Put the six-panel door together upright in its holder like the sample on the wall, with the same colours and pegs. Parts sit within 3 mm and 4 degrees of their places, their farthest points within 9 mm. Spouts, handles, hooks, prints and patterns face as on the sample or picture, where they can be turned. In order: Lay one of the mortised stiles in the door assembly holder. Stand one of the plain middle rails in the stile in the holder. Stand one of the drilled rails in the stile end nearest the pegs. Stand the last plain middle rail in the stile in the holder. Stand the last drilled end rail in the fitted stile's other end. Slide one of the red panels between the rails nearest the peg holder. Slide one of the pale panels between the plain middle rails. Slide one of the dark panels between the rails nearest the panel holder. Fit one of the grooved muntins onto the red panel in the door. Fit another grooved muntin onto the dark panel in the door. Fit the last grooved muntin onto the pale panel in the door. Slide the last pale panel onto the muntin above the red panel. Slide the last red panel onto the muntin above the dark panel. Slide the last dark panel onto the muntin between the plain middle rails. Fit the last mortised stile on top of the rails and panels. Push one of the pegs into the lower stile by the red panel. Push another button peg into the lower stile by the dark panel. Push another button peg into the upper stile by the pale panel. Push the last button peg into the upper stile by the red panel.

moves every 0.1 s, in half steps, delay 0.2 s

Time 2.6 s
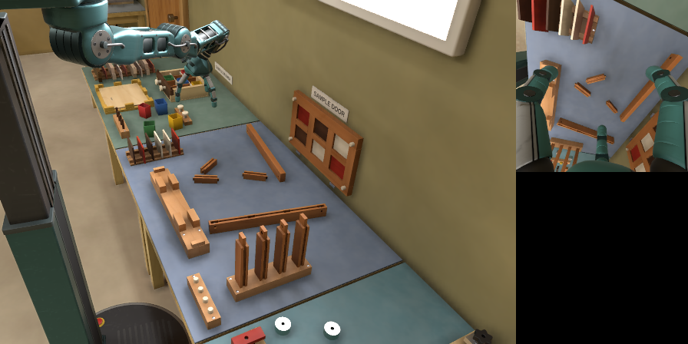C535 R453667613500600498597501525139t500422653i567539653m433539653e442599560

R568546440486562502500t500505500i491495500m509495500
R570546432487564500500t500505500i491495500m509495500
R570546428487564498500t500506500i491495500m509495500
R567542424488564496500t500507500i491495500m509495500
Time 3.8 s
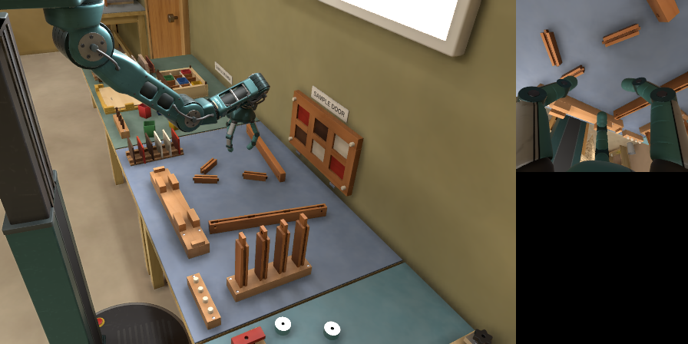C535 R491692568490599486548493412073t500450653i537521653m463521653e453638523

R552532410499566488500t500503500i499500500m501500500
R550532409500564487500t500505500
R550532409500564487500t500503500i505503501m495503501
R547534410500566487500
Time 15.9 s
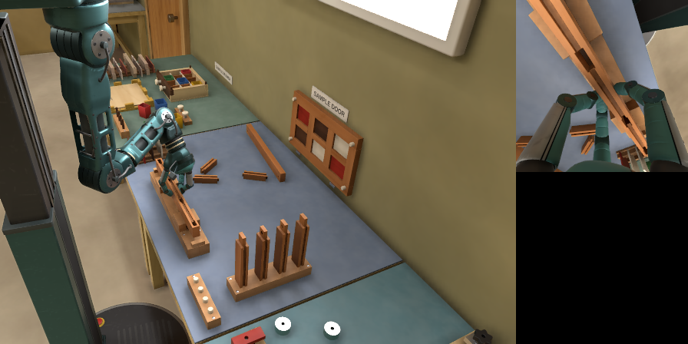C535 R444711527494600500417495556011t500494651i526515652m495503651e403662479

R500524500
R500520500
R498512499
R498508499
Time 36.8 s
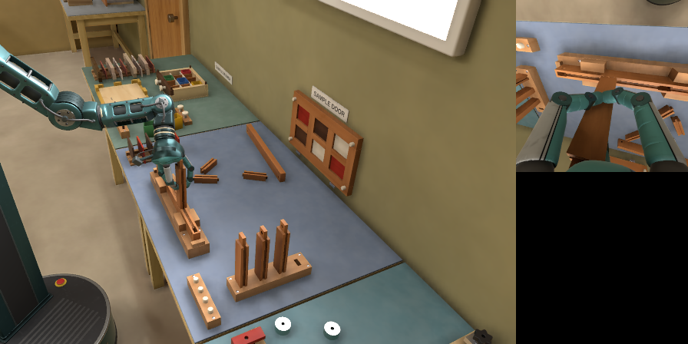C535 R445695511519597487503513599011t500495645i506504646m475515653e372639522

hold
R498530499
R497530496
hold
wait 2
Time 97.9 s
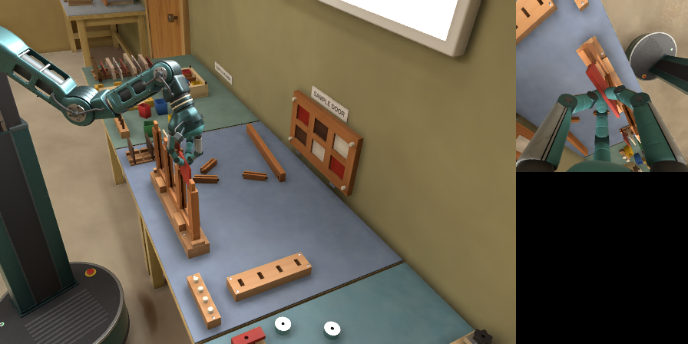C535 R456664499495600498418497558000t500494651i512507652m494503652e385632516

R498562499
R498564499501498498500
R500564500
R498562499500498500500
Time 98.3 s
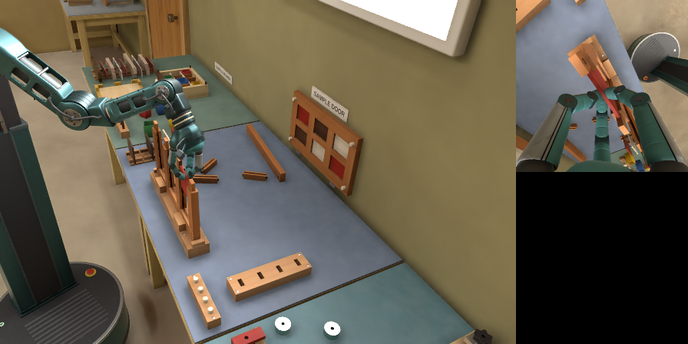C535 R456676499494600498418496557000t500494651i512507652m494503652e381636516

R498560499
R500556500
R500550500
R500538500
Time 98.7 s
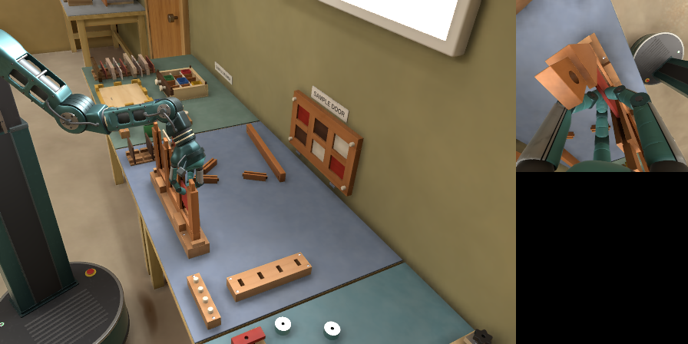C535 R456689499494600498417496556000t500494651i512507652m494503652e379638516

R498526499
R498514499
hold
R500506500500498500500
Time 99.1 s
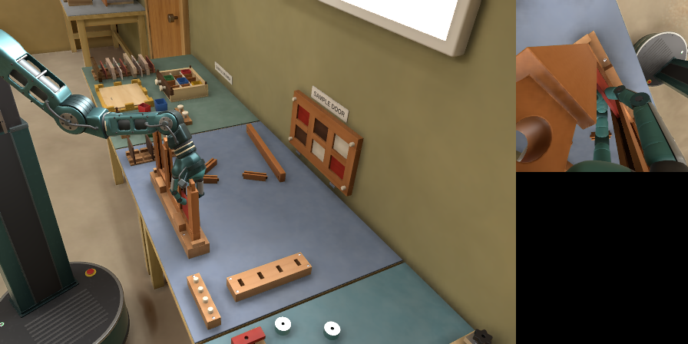C535 R456698499495600498417496556000t500494651i512507652m494503651e379638516

R500506500
hold
hold
R498504499t500513492i482489488m516490488
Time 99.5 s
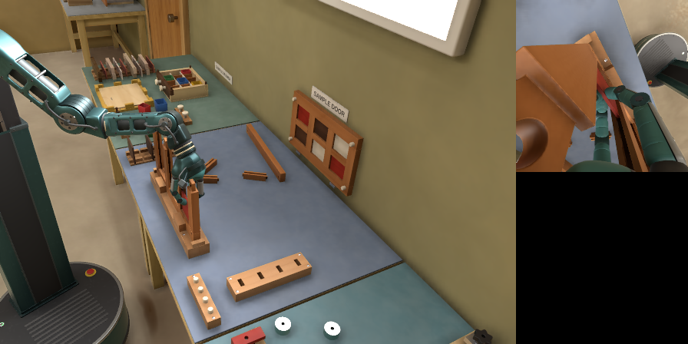C535 R456698499495600498417497555000t500494651i512507652m495503651e379639516

R498500499t500501500i499500500m501500500
R500498500t500499500i501500500m499500500
R500494500t500499500i501500500m499501500
R500486500t500498499i501500499m499501499
R498476499t500498499i501501499m498501499
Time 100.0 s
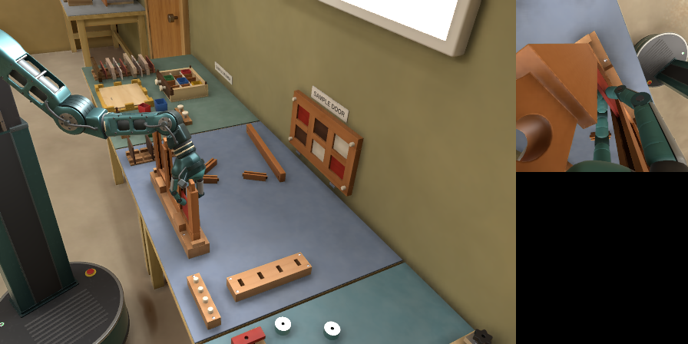C535 R456697499495600498417497555004t500493652i513508653m493504652e378639516

R498460499t500490500i506504499m492505500
R500444500t500489500i507504499m490506500
R500422500t500491501i504503500m492504501
R500406500500502500500i500500501
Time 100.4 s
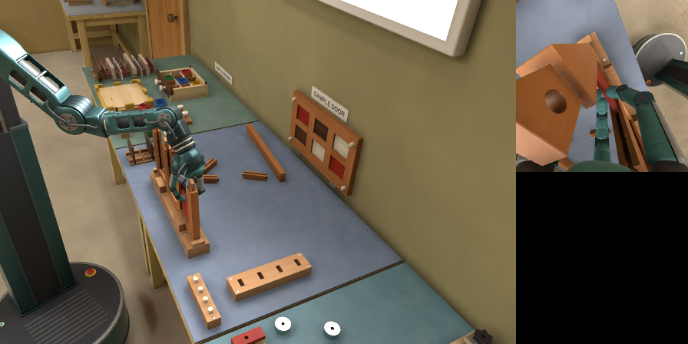C535 R456693499495600498417497555010t500489651i516509652m490506652e378639516

R496402500502506501500i497498501
R489412499503512499500
R476438495507524499500
R462468487509538500500
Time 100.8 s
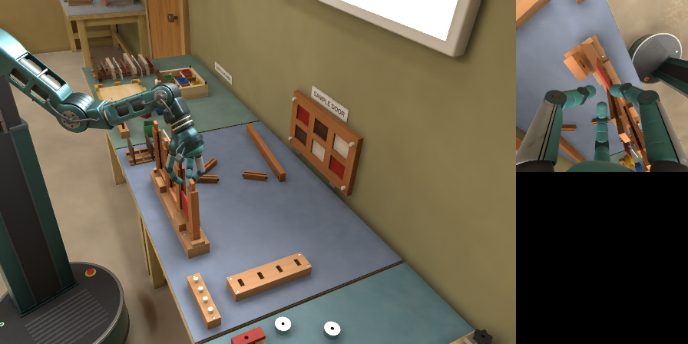C535 R456675499496600499418497557024t500480652i519511653m483510652e381636516

R448506478513550502500
R439536474515556505500
R436562477515558505500
R437576484513556506500
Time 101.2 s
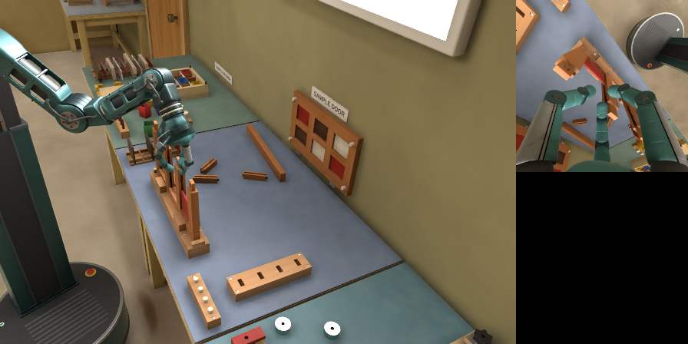C535 R449667497497600506434494575023t500480652i517510653m483510652e380637514

R437586491510554507500
R443586498510550507500
R450580502508542506500
R460566504506534505500
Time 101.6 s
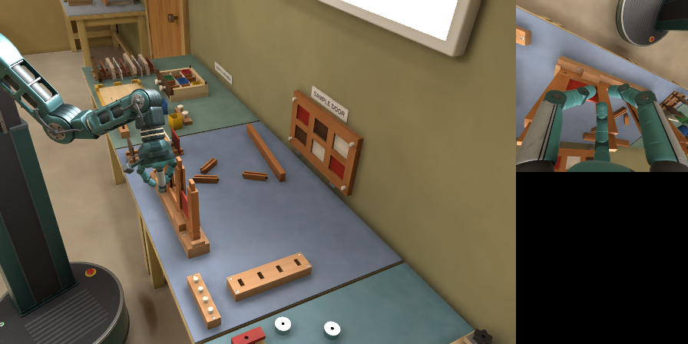C535 R435682494498599517469484593023t500480652i517510653m483510652e370645512

R471548504503524504500
R481530502502516501500
R493514501502508501500
hold
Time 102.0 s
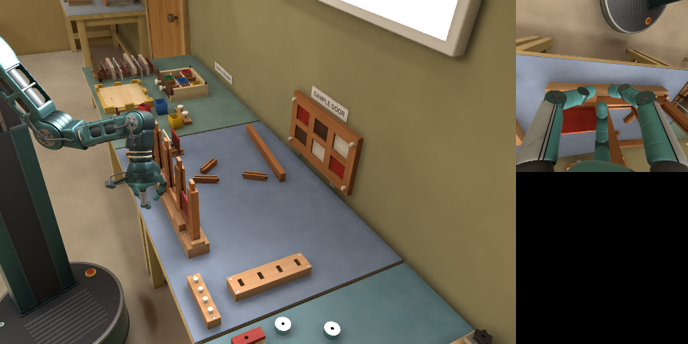C535 R427696495499598521494479597023t500480652i517510653m483510652e363650512

hold
hold
hold
B494500500
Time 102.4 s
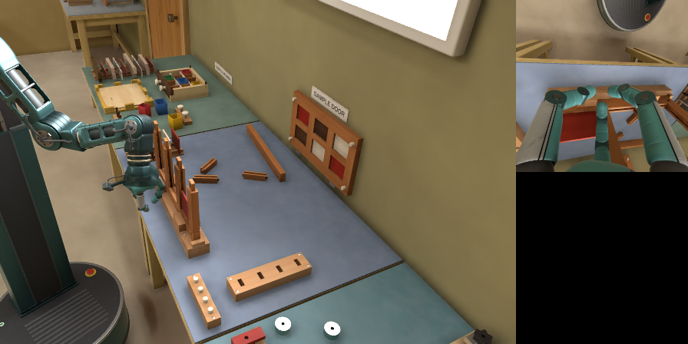C535 R426698495500597522498478597023t500480652i517510653m483510652e362650512

B483500500
B469500500
R493496505 B457500501
B446500501
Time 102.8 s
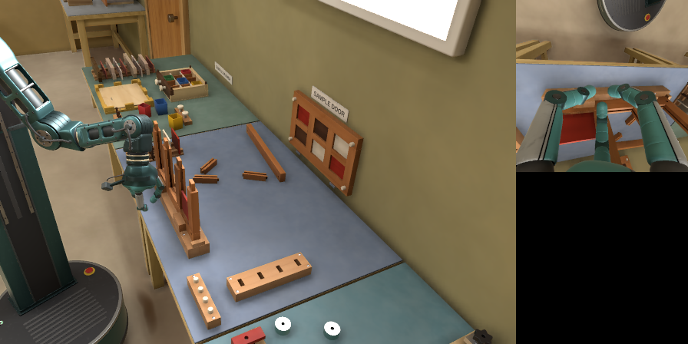C535 R424698497499597523498477597023t500480652i517510653m483510652e360650514

B439500501
B434500500
B433500500
B433500500
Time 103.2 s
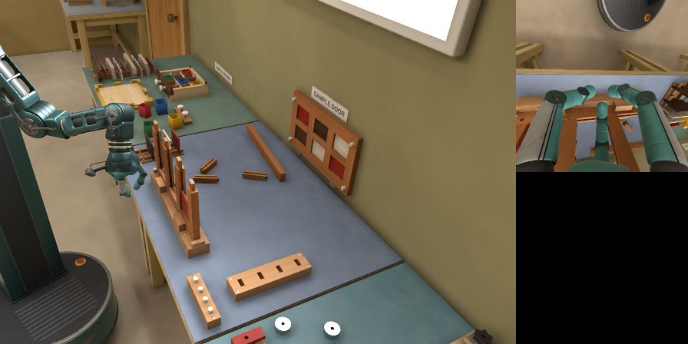C535 R406698513499597522497478597023t500480652i517510653m483510652e345650528

B436500501
B442500501
B450500501
B460500500
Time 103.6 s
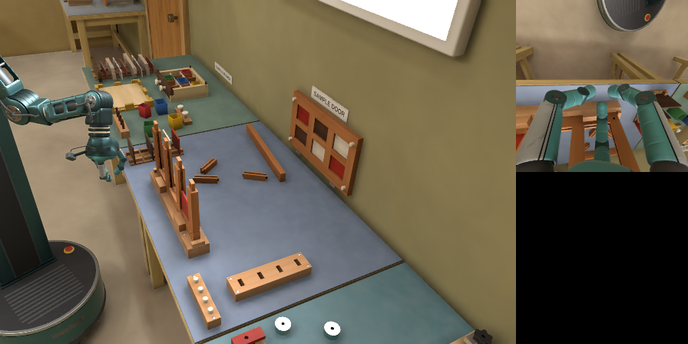C535 R387697532500598522497478597023t500480652i517510653m483510652e325650547

B472500500
B486500500
B497500503
B504500510
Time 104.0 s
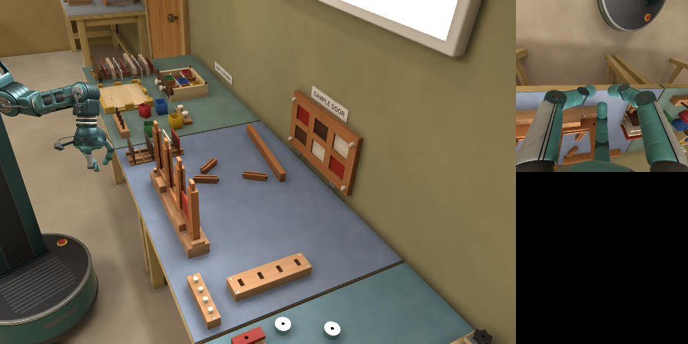C535 R375697543500598522497478598023t500480652i517510653m483510652e313650559

B507500521
R502500501 B511500534
B514500544
R500500504 B517501554
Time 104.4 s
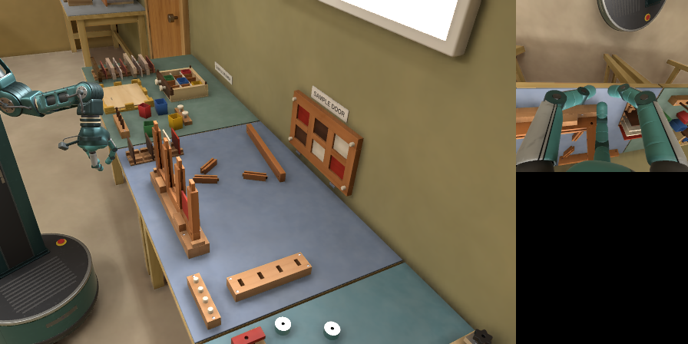C535 R379698546499597522493478597023t500480652i517510653m483510652e314650560

B519501562
B522501570
B524502574
R501500503 B526502580
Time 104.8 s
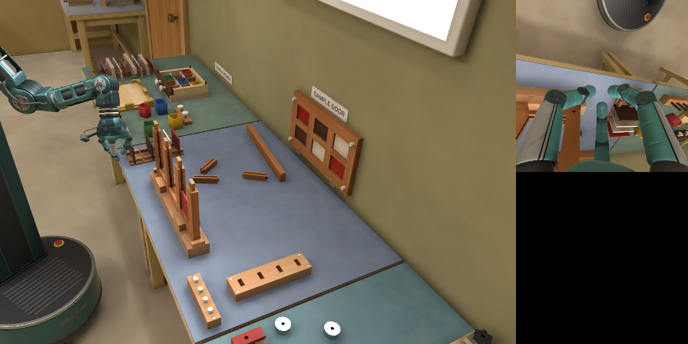C535 R388698562495597522478478595023t500480652i517510653m483510652e321650565

B526502582
B527502584
B527502584
B527502583
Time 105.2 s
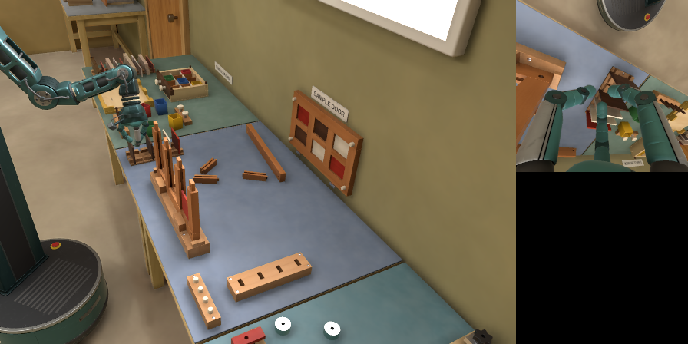C535 R398698586490597520457478588023t500480652i517510653m483510652e332650574

B525502580
B524502575
B522502569
B520501560
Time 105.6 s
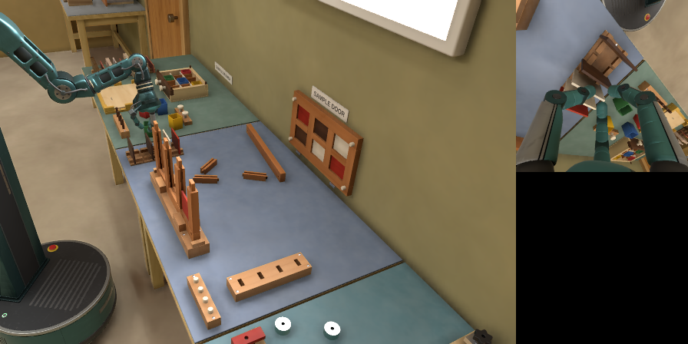C535 R402698613486597517438478575023t500480652i517510653m483510652e340650586

B517501552
R499498497 B514501543
B511501534
R499500497 B507501523
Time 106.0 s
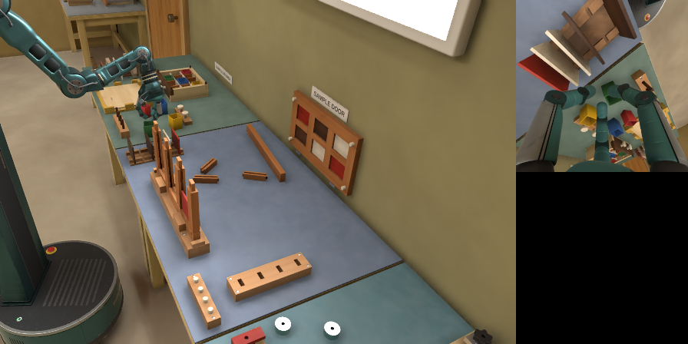C535 R401698633483598514426478564023t500480652i517510653m483510652e345650596

R501500498 B503501511
hold
R499498497
hold
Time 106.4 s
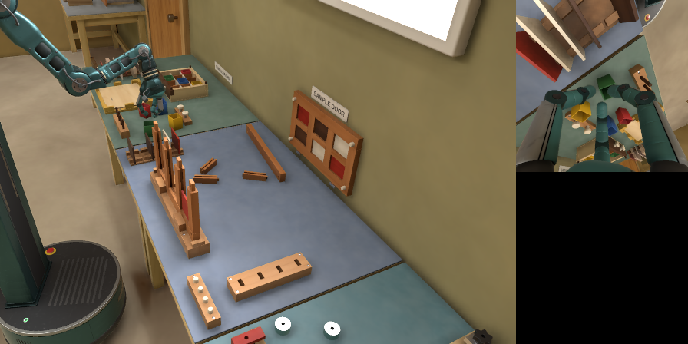C535 R400698639482597513423478559023t500480652i517510653m483510652e346650600

hold
hold
R504502496498508499500 B500500500
R509506491496516498500
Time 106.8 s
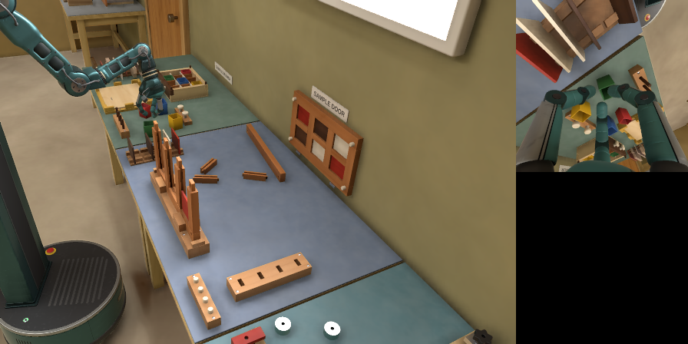C535 R399698638482597514423478559023t500480652i517510653m483510652e346650600

R516510481496530496500
R522514473494542495500
R530518463492556494500
R536522460490566493500
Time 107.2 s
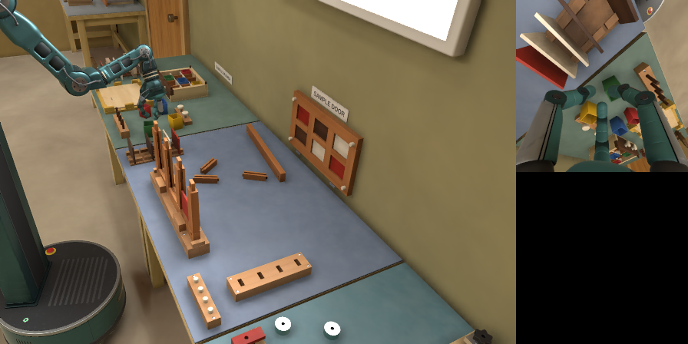C535 R402699636487598514432481571023t500480652i517510653m483510652e347650600

R538524456489570490500
R537522458487570489500
R532520462489562490500
R527514469491552491500
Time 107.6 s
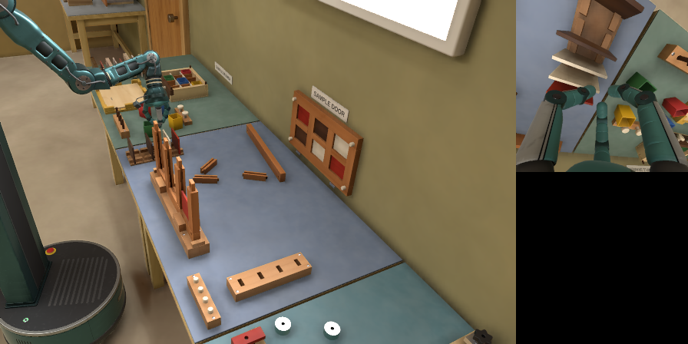C535 R409704627498599511470489595023t500480652i517510653m483510652e351648600

R518510478494536495500
R512506486496524496500
R505504494
R501502498498504499500
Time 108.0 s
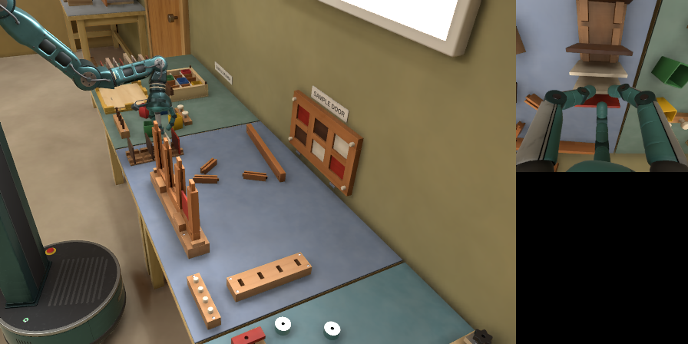C535 R414707621505600504503496600023t500480652i517510653m483510652e356645601

R500500500
hold
hold
hold
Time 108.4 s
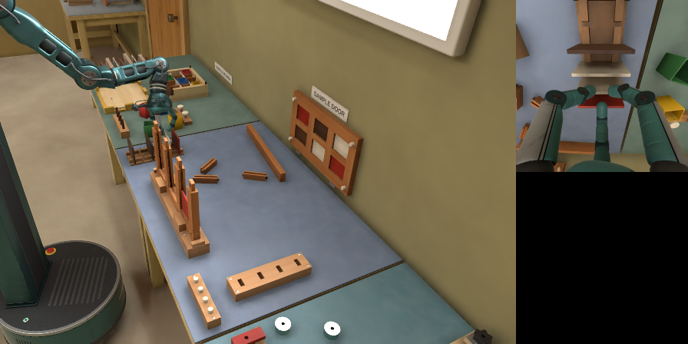C535 R415707621506600503506497600023t500480652i517510653m483510652e357644601

hold
hold
R500502500
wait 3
R501514498
R504530497502502501500
R504534497
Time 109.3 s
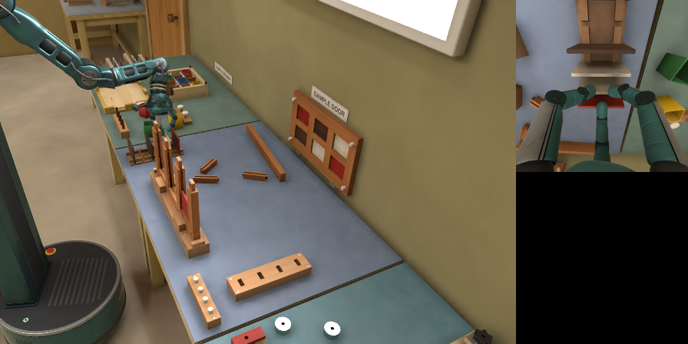C535 R415707621506600503506497600023t500480652i517510653m483510652e357644601

R503528499
R500516500
hold
hold
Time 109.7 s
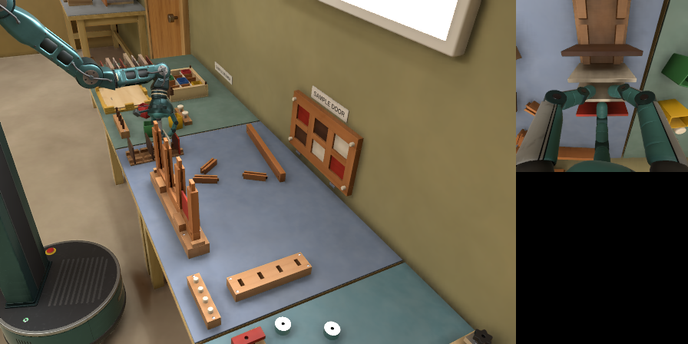C535 R415713620506600504507496600023t500480652i517510653m483510652e358643601

hold
Rt500505500i495497500m504498500
hold
Rt500505500i495497500m504497500
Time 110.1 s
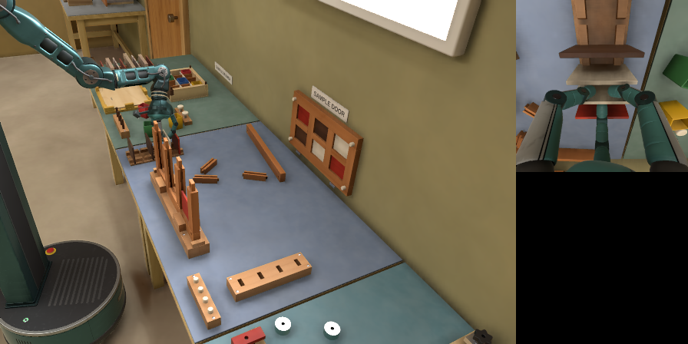C535 R415714620506600504507496600023t500480652i517510653m483510652e358643601

Rt500505500i494497499m505497500
Rt500505500i495497499
Rt500505500i495497500m505497500
Rt500505500i500500499m500500499
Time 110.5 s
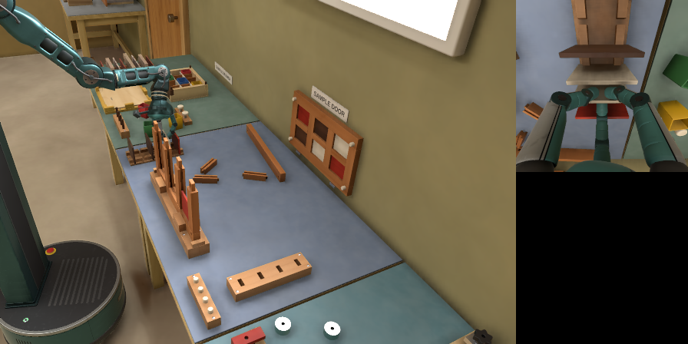C535 R415714620506600504507496600010t500486652i511506653m487507653e358643601

Rt500505500
Rt500506499i501500499
Rt500505497i492495496m510494495
Rt500513491i479488487m524486486
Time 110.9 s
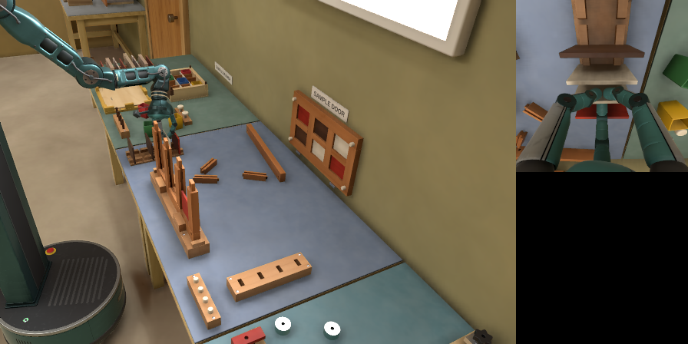C535 R415714620506600504507496600007t500491653i510506652m486508653e358643601

R500500500t500521484i470483476m534481474
R500496500t500524482i470483474m535480471
R500486500t500523484m534481472
R500476500t500523484
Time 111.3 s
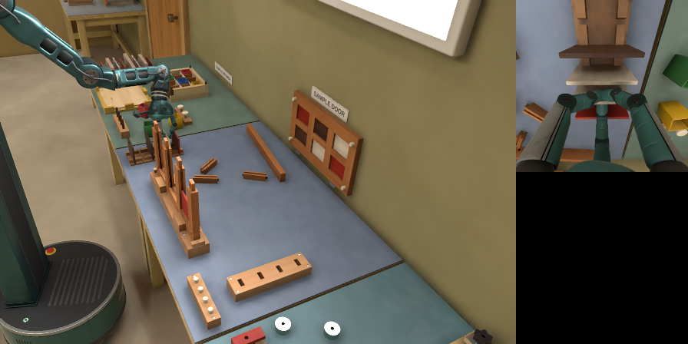C535 R415714620506600504507496600001t500494651i506503650m488507652e358643601

R500466500m534481473
R500470500
R500484500
R500496500
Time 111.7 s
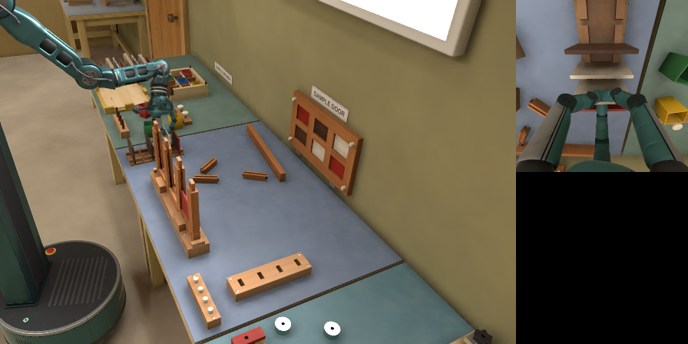C535 R415709620506600504507496600001t500494651i506503650m488507652e358643601

hold
hold
R504494491501498498500
R509486478
R518474460502496496500
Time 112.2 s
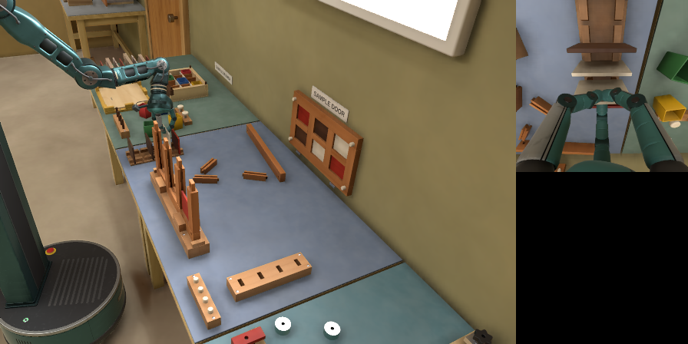C535 R415707620506600504507496600001t500494651i506503650m488507652e357644601

R527464446504494496500
R535452430505492494500
R539442419504492493500
R541436413504494491500
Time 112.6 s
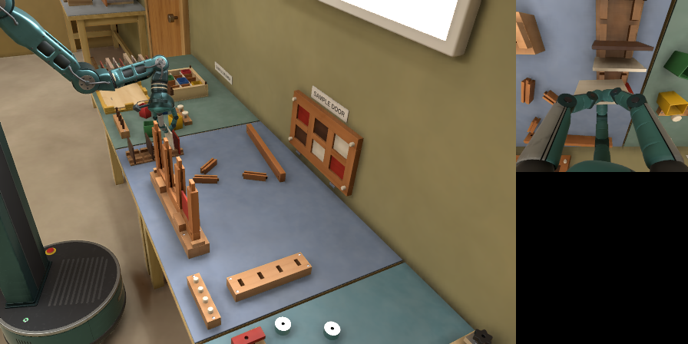C535 R420702612508599506503493600001t500494651i506503650m488507652e357646597

R539436412504498491500
R539438412502500492500
R539436412500502491500
R538438411500504491500
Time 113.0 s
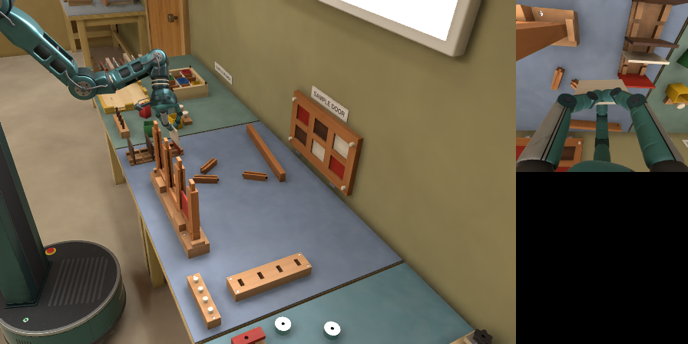C535 R428689594514598510499490599001t500494651i506503650m488507652e358647588

R534438410502508492500
R530438408501508494500
R527438406498506495500
R525438405497504496500
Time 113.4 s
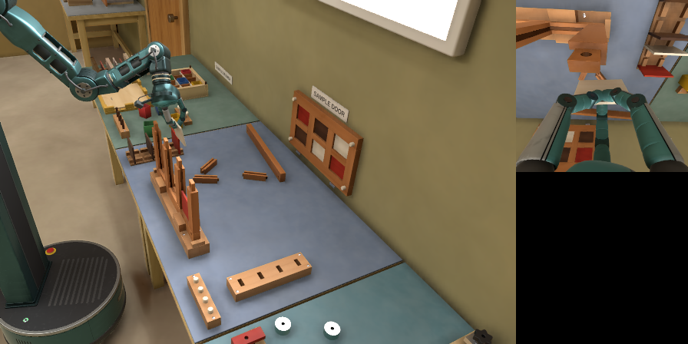C535 R435676576520597510502489599001t500494651i506503650m488507652e363645580

R523438404496504498500
R521440405496502503500
R516438405496502504500
R513436403496500507500
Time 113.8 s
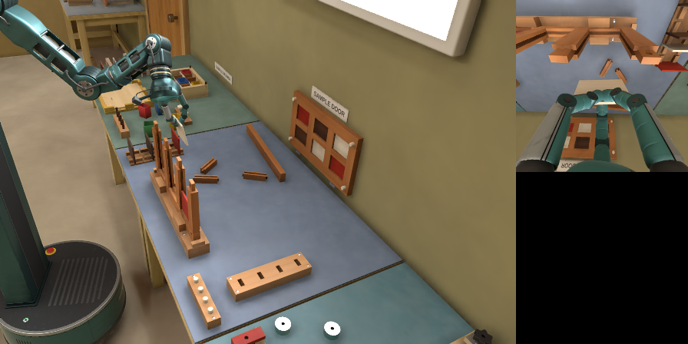C535 R440663556522597508505490599001t500494651i506503650m488507652e370640572

R509440406497498510500
R503446410497498514500
R496458419498498517500
R488480438501502516500
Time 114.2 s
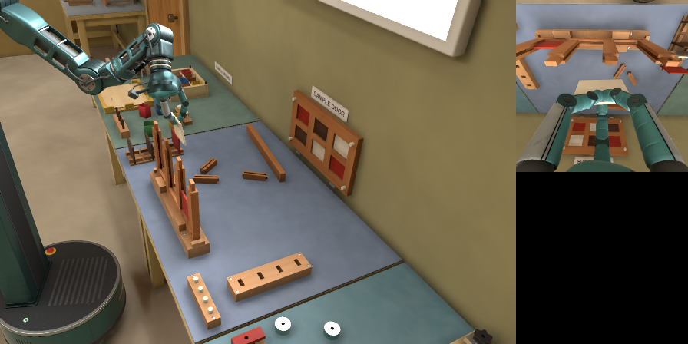C535 R442651536516599507505492600001t500494651i506503650m488507652e378630561

R486502462503504513500
R489514481501502507500
R495516493
R497512501
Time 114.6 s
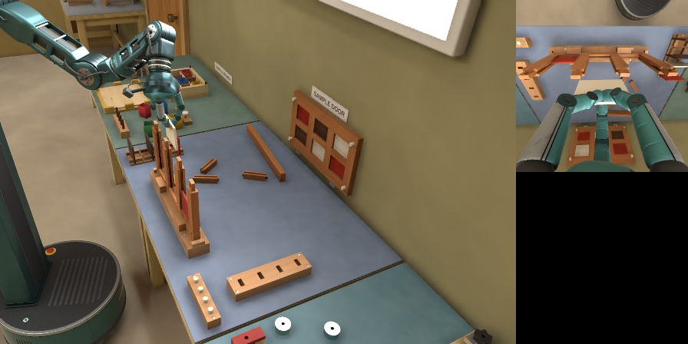C535 R439648525505600508507492599001t500494651i506503650m488507652e382622554

R499508502
hold
hold
hold
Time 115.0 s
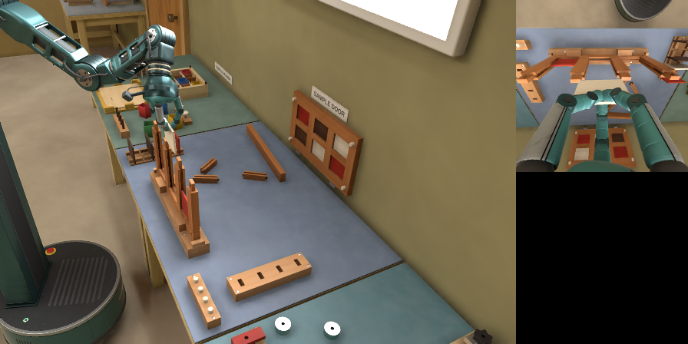C535 R439650524505600507507492600001t500494651i506503650m488507652e382623553

R504504502499498502500
R504508504498496504500
R506510505498496504500
R504512504499496502500
R502514501
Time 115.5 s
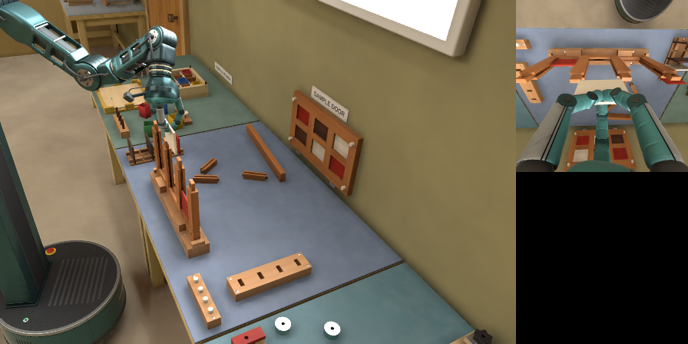C535 R439651525504600507505493600001t500494651i506503650m488507652e382623554

R500520500
R500526500
R500532500
R498532499
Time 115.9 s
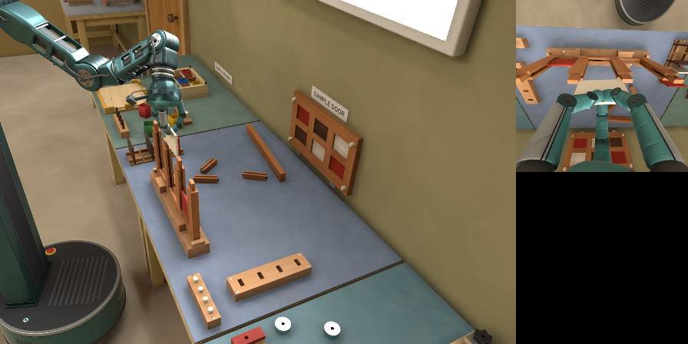C535 R440654525503600507504493600001t500494651i506503650m488507652e382624554

R498530499500502500500
R500540500
R499552502500502500500
R499560502
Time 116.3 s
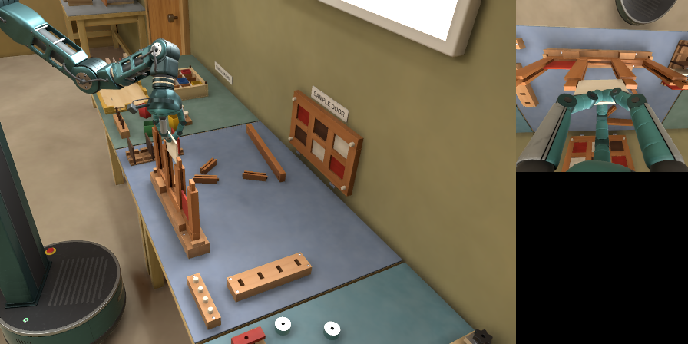C535 R440660525503600506504493600001t500494651i506503650m488507652e380626555

R500560500
R500562500500502500500
R500560500
R500560500
